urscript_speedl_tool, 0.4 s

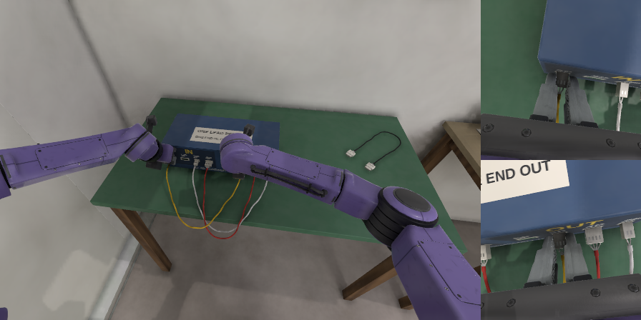R 6 551 467, 6 85 52, 99 1 -13, 15. L -234 550 500, 8 86 51, 99 0 -15, 15. Base. Camera 612, 0 74 67, 100 0 0

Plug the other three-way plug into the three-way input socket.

speedl(in_tool([0.000, -0.002, 0.000, 0.00, 0.00, 0.01]), a=5) # right
rq_move(255) # right
speedl(in_tool([-0.011, -0.003, -0.009, 0.00, 0.00, 0.00]), a=5) # left
rq_move(254) # left
set_base([0.000, 0.000, -0.006])
